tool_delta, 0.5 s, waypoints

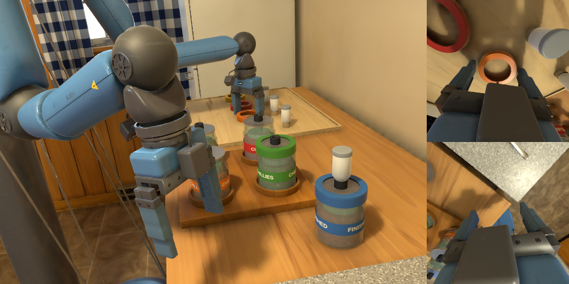R -60 285 393, 12 99 -8, -57 0 -82, 94. L 77 382 1109, 0 100 0, 64 0 -76, 94. Base. Camera 410, -4 39 92, 99 10 0

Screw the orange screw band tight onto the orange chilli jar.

R500500500 L499500503500500500478 B500500500
